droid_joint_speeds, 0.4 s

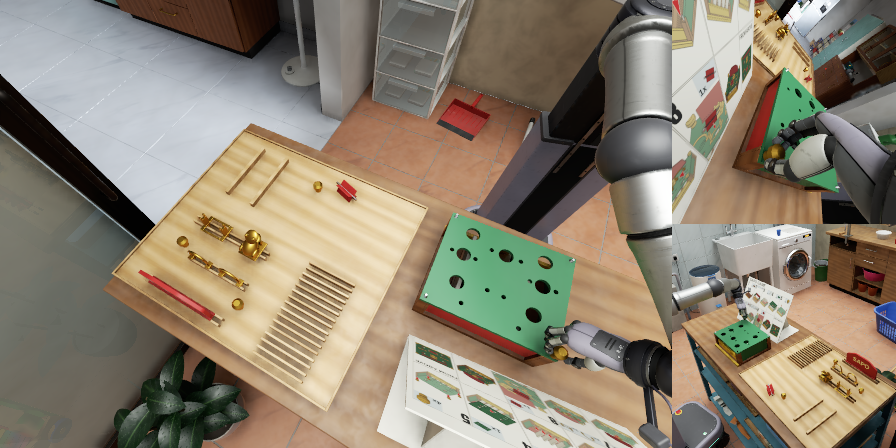R joints 94 16 57 54 99 101 -22, 549 -175 118, 0 0 -100, -55 -83 0, 18, tips 12 22 105, 20 52 105, 5 54 106, -9 35 48. Torso joints 826. Base. Camera 722 -517 748, -46 -14 -88, -24 97 -3

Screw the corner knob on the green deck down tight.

[-0.06, -0.05, 0.04, -0.21, 0.10, 0.07, 0.14, 0.96, 0.000, 0.000, 0.000, 0.000, 0.000, 0.000, 0.000, 0.000, 0.000, 0.000, 0.000, 0.000, 0.000, 0.000, 0.000, 0.000]
